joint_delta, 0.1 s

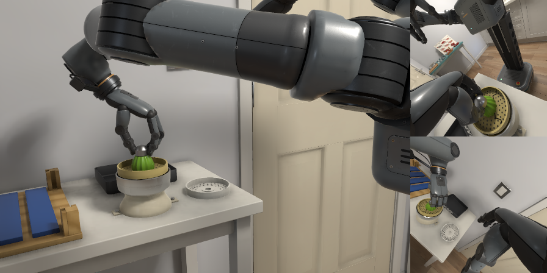R joints 112 41 -64 100 -98 98 -98, 430 87 313, 0 0 -100, 100 0 0, 96, tips 17 -13 122, 29 106 123, 6 107 125, -18 107 121. L joints 88 71 -86 72 141 -96 -102, 563 309 135, -1 0 -100, 52 85 -1, 17, tips 14 -33 121, 25 -68 124, 6 -64 122, -14 -65 121. Torso joints 616. Base. Camera -193 646 344, 81 -54 -22, -57 -82 -4

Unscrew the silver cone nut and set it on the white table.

R500501500501500501500500 L504619481639509701740485t510462479i497530488m500511497r500502500 B500500500
